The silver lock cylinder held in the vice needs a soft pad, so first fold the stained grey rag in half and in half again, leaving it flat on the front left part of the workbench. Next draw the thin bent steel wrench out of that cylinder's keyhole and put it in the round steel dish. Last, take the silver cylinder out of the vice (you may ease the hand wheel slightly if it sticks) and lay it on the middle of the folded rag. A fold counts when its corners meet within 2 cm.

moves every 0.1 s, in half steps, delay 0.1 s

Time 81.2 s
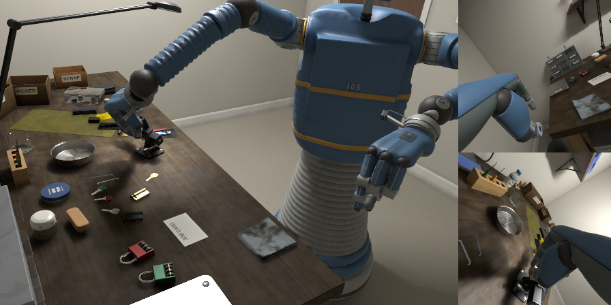C529 R423664569518590540419490558000t526560696i530589699m511572601r481569590e513560593 L592646454470590468562544565025t527461698i527389700m511430620r482435607e733579541

R495500489
R495502489
R496500491
hold
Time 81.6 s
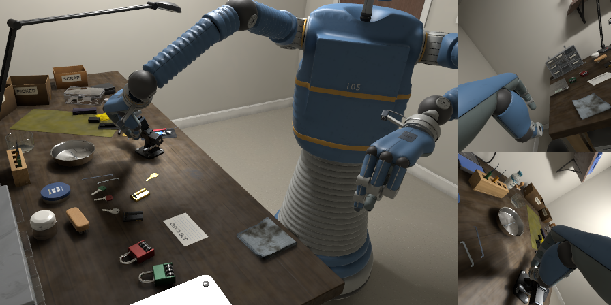C529 R422665568518590540419490558000t526561696i530589699m511572601r481569590e513561593 L592646454470590468562544565025t527461698i527389700m511430620r482435607e733579541

hold
R501498498t509525491i505473489
hold
R501498498498498500500
R501496498
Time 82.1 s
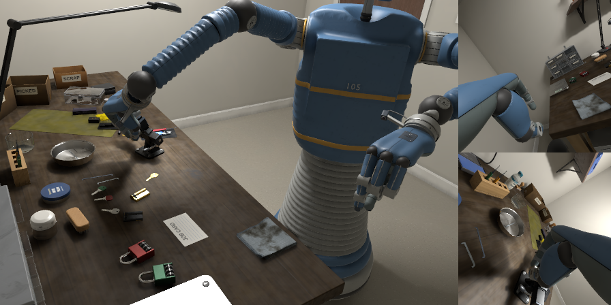C529 R422665568518590540419490558000t527561696i531589699m511572601r481569590e512562593 L592646454469590468562544565025t527461698i527389700m511430620r482435607e733579541

hold
hold
R501498496
R499498494
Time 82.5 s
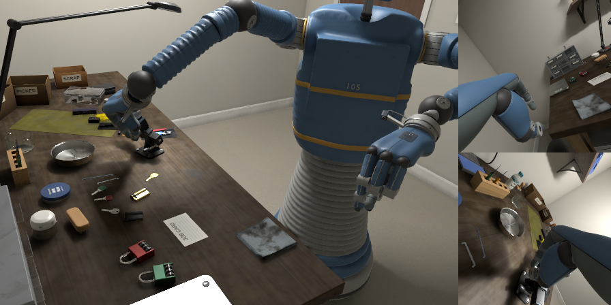C529 R422665567518590540419491558000t527561696i531589699m511572601r481569590e512562593 L592646454469590468562544565025t527461698i527389700m511430620r482435607e733579541

R496500491
R495502489499500502500
R495504487
R494504485
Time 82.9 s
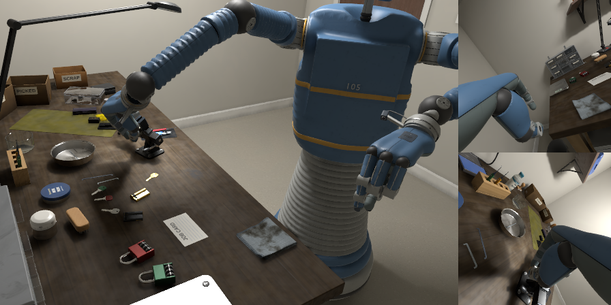C529 R421666566518590539419490558000t527561696i531589699m511572601r481569590e511565593 L592646454469590468562544565025t527461698i527389700m511430620r482435607e733579541

R489506482
R487502481t506523492i504476490m500500499
R488474486t505524491i504475490
R491438490t504525490i504473488
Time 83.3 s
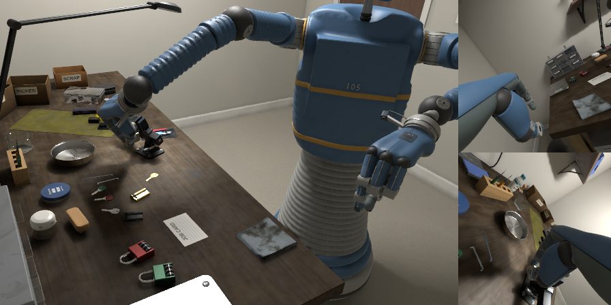C529 R419668563517590539419490558000t531560697i531589699m511572601r481569590e510569592 L592646454470590468562544565025t527461698i527389700m511430620r482435607e733579541

R497404495 L505496503
R500388498t503523492i504476490
R502396500t502516494i503482493m500500499r500500499
R502414501t501510497i501488496m500501498r500501498
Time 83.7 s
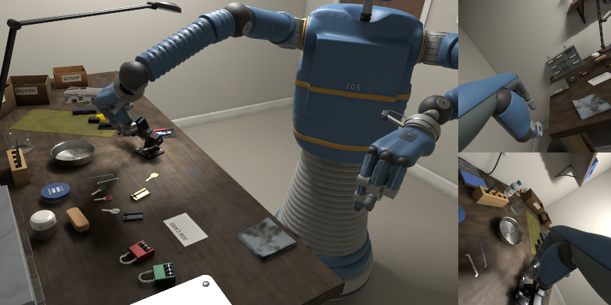C529 R417655561517591539419490558000t532560696i531589699m511572601r481569590e509567593 L592646454469590468562544565025t527461698i527389700m511430620r482435607e733578541

R503444503t502513496i502485495m500500499r500500499
Rt502517494i503482493m500500501
R503486505502500500500t502520493i504479492r500499501 L501498504
R505492505t502523491i504476490
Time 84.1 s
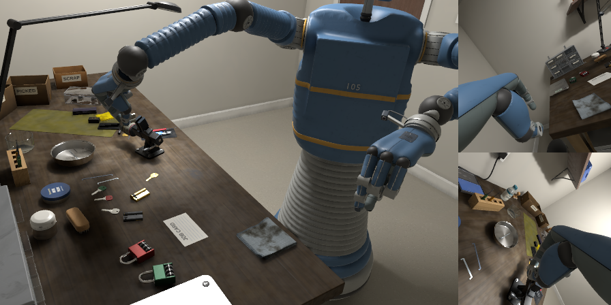C529 R417647561517591539419490558000t531559697i530588699m511572600r481569589e510563595 L592646454470590468562544565025t527461698i527389700m511430620r482435607e733578541

Rt502526490i504474489
Ri505474489
hold
hold
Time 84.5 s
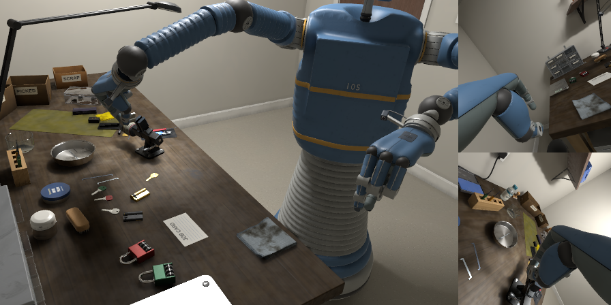C529 R417646561517590539419490558000t531560696i531589699m511573600r481569589e509563595 L592646454469590468562544565025t527461698i527389700m511430620r482435607e733579541

R524492488498490500500
R548486470499480502500i502473488e537474485
R579478446497468503500
R602472428495458505500
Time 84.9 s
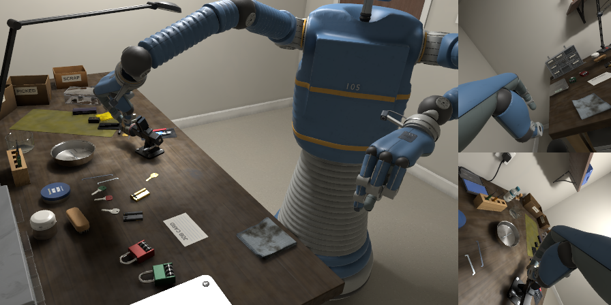C529 R421646557514591540415490552000t531560696i531589699m511573601r481569589e515556594 L592646454470590468562544565025t527461698i527389700m511430620r482435607e733578541

R615472416493452506500
R620476411493450504500
R620484411493448504500
R621492413493450504500
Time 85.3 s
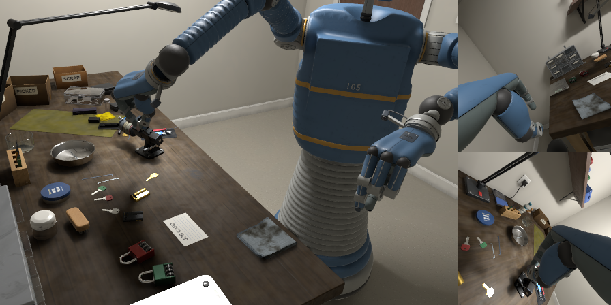C529 R436643546503592539406490531000t531560696i531588699m511573601r481569589e529544592 L592646454469590468562544565025t527461698i527389700m511430620r482435607e733578541

R621500413493450504500e599466490
R623504412493450504500e593474492
R625512412494450501500e586484491
R623516412494450501500e582490490
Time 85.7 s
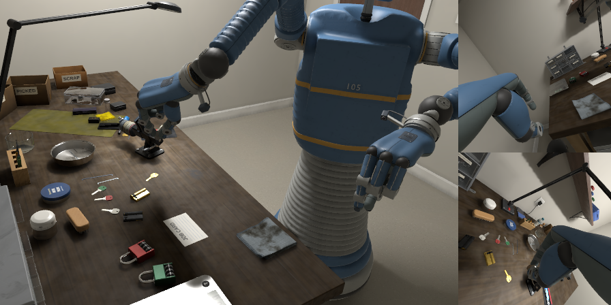C529 R455644530489593534401488502000t531560696i531588699m511573601r481569589e550534592 L592646454470590468562544565025t527461698i527389700m511430620r482435607e733578541

R623520412494450501500t501525491e580498489
R621522413492450502500e576502490
R621522413493450504500e576506490
R621522415492450502500e572510491
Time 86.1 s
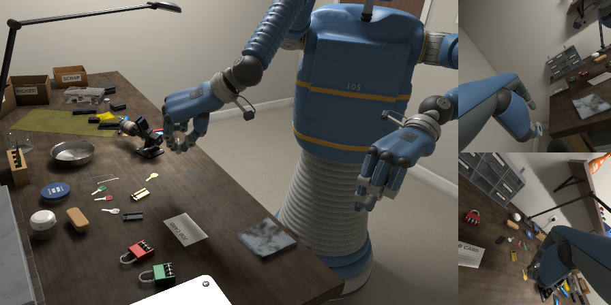C529 R473648515479594527404485475000t530560696i531588699m511573601r481569589e565531592 L592646454470590468562544565025t527461698i527389700m511430620r482435607e733578541

R621524415492450502500e566514490
R619524415492450502500e542512494
R617524416492450502500e513508495
R615522416492450502500e493506496
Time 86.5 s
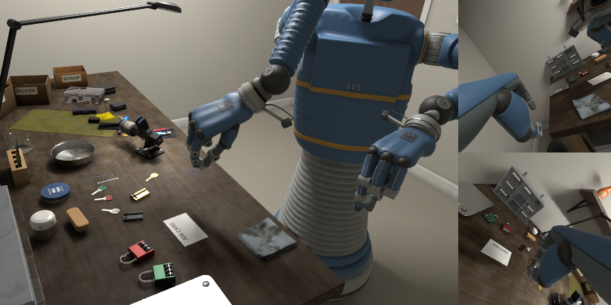C529 R489652503471594519413483454000t530560697i531588699m511573601r481569589e574531592 L592646454469590468562544565025t527461698i527389700m511430620r482435607e733578541

R615524414492450502500e484508494
R615524416492450502500e472514488
R615528414492450502500e473522484
R615530414492452500500e470530478
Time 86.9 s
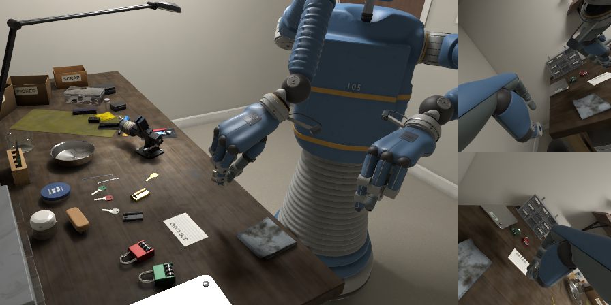C529 R508657487465593506431479431000t530560697i531588699m511573601r481569589e575530593 L592646454469590468562544565025t527461698i527389700m511430620r482435607e733578541

R613536415492454500500e466540471
R610542418494458499500e471552464
R606550419494462499500e467564459
R600556422494466499500e471574456
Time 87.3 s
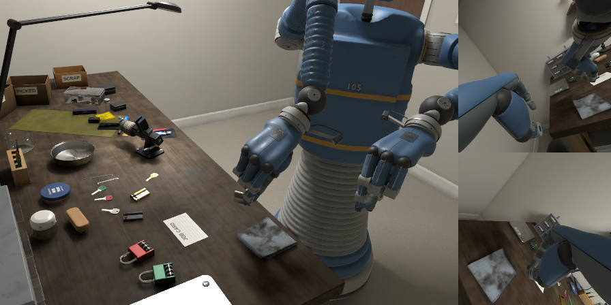C529 R524662475464593497447477418000t530560697i531588699m511573601r481569589e573533590 L592646454469590468562545565025t527461698i527389700m511430620r482435607e733578541

R584550432494472499500e481574457
R565540447494478499500e491566463
R539524468
R519508485
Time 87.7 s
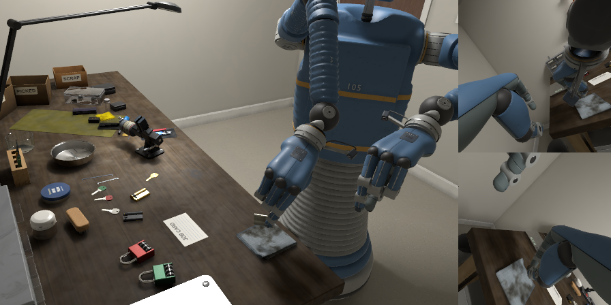C529 R537671464464593491460476412000t530560697i531588699m511573601r481569589e571541585 L592646454469590468562544565025t527461698i527389700m511430620r482435607e733579541

hold
Rt501525490
R497496503
hold
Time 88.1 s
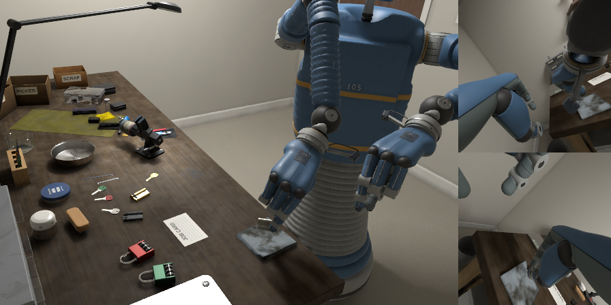C529 R539672463465593489461474412000t530560696i531588699m511573601r481569589e572543584 L592646454469590468562545565025t527461698i527389700m511430620r482435607e733578541

hold
hold
R497496503
R493496504
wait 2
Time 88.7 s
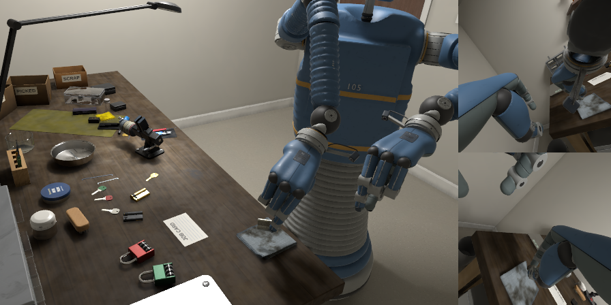C529 R539672462465593489461474412000t530560696i531588699m511573601r481569589e572543584 L592646454469590468562544565025t527461698i527389700m511430620r482435607e733578541

hold
hold
R499508504
R499520504
R499532504e478544479
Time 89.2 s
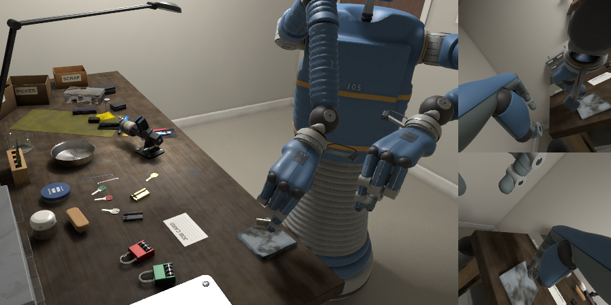C529 R538672462465593489461474412000t530560696i531588699m511573601r481569589e571544584 L592646454469590468562544565025t527461698i527389700m511430620r482435607e733578541

R499538502e466548477
R499534502e462546478
R497526503e472542480
R499520504498498500500t500525491e482536484
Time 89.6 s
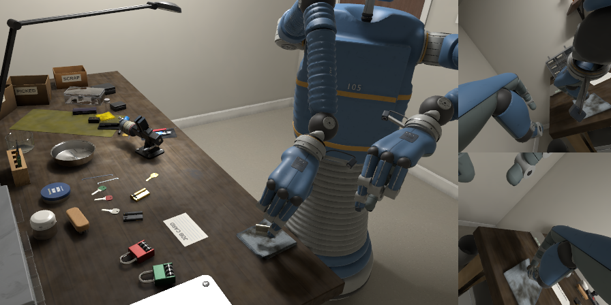C529 R538678462465593489461474412000t530560696i531588699m511573601r481569589e568548582 L592646454469590468562544565025t527461698i527389700m511430620r482435607e733578541

R499512504e490532486
hold
hold
hold
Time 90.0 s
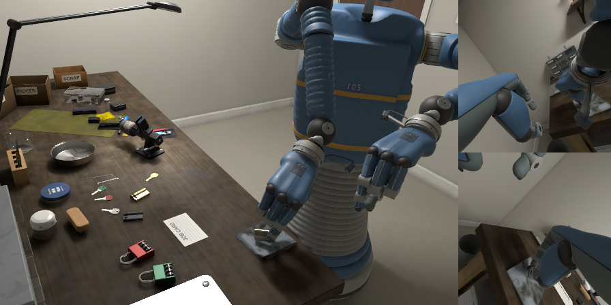C529 R538681462464593488462474411000t528560696i531588699m511573601r481569589e568549581 L592646454469590468562544565025t527461698i527389700m511430620r482435607e733578541

hold
hold
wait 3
R501496504500502500500t501513496i502486495
Rt501500500i500499500
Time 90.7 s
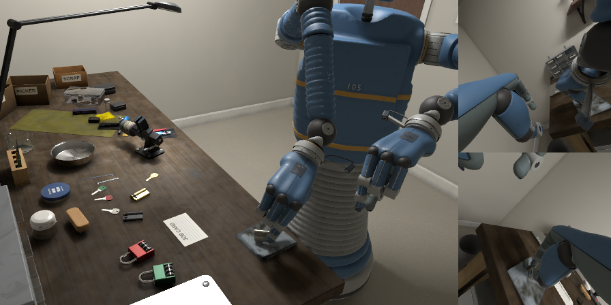C529 R538681462465593488462474411000t528560697i531588699m511573601r481569589e568549581 L592646454469590468562544565025t527461698i527389700m511430620r482435607e733578541

R501496504502502500500t500499500i500501500
Rt500498500i500502500
R499496504t500497499i500503499
R499494504t500492500i499509500m500500503r500498504
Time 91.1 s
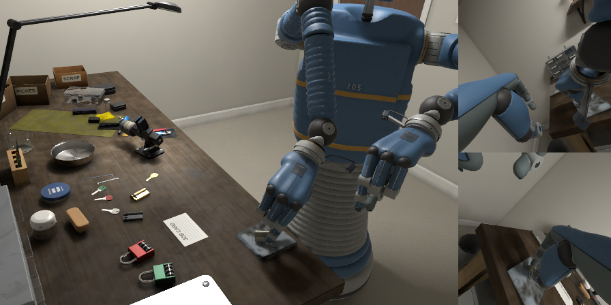C529 R538681462464593489461475412000t528556697i530591699m511573601r481569589e567550581 L592646454469590468562544565025t527461698i527389700m511430620r482435607e733578541

R499492504t499484500i498518500m500495507r500498508
R499490504t499487501i498514501m500499507r500499510
R499486504t499493501m499499511r501499509
R499482504m499500509r501498508
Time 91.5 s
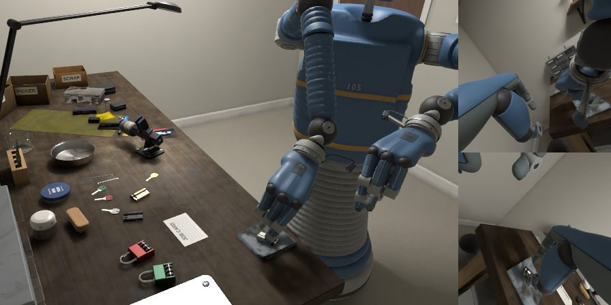C529 R538680462465593489461475412021t527542697i528607700m511570608r481567599e567549581 L592646454469590468562544565025t527461698i527389700m511430620r482435607e733578541

R499474504i499500500m500501506r501498506
R499460504m500500504
R499432504m500500504
R496402509m500500503
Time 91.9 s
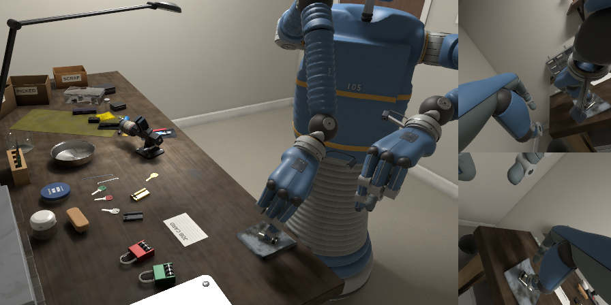C529 R538676463465593489461474412022t527541698i528608700m511570617r482565606e567547582 L592646454469590468562544565025t527461698i527389700m511430620r482435607e733578541

R489388530m500501502e478436536
R478388555e473422548
R466404582e471416557
R459420601e471416560
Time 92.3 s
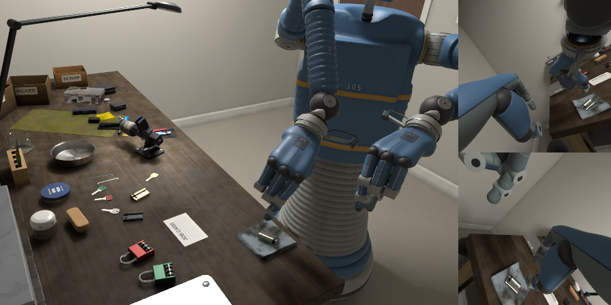C529 R536659468464593488461474412022t527541698i528608700m511570619r482565606e566532591 L592646454469590468562544565025t527461698i527389700m511430620r482435607e733578541

R455432612
R453440612
R459448601
R466460582
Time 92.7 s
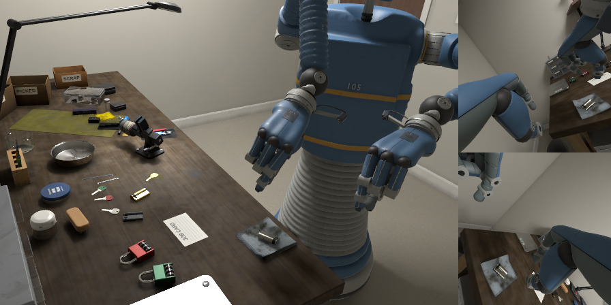C529 R530649484465593487462473412022t527541698i528608700m511570619r482565606e563517603 L592646454469590468562544565025t527461698i527389700m511430620r482435607e733578541

R478474555504502499500
R487488530
hold
L500498502
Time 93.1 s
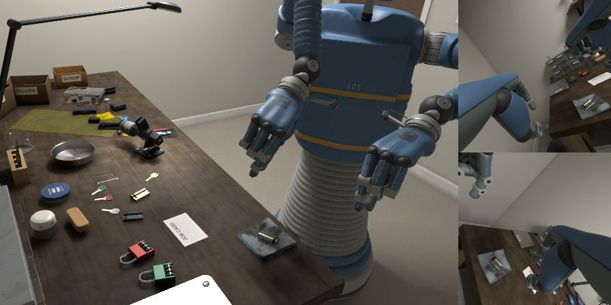C529 R527646490465593488461474412022t527541698i528608700m511570619r482565606e561513608 L592646454469590468562544565025t527461698i527389700m511430620r482435607e732578541

hold
hold
hold
hold
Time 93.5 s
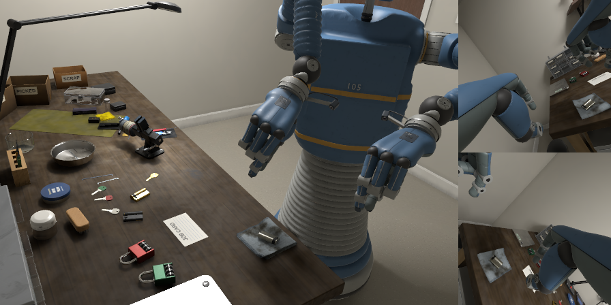C529 R527646491465593489461475412022t527541698i528608700m511570619r482565606e561513608 L592646454469590468562544565025t527461698i527389700m511430620r482435607e733578541

hold
hold
hold
hold
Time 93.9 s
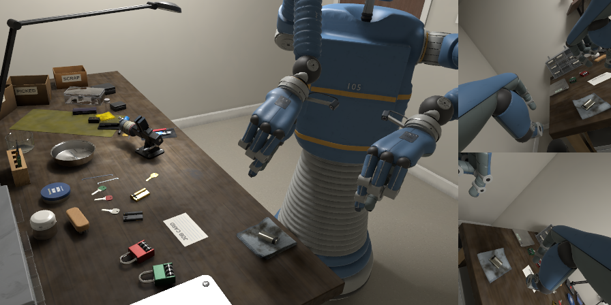C529 R527646491465593489461475412022t527541698i528608700m511570619r482565606e561513608 L592646454469590468562544565025t527461698i527389700m511430620r482435607e733578541

hold
hold
hold
hold
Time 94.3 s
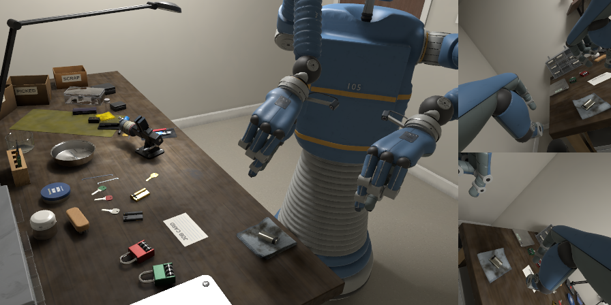C529 R527646491465593489461475412022t527541698i528608700m511570619r482565606e561513608 L592646454469590468562544565025t527461698i527389700m511430620r482435607e733578541

done
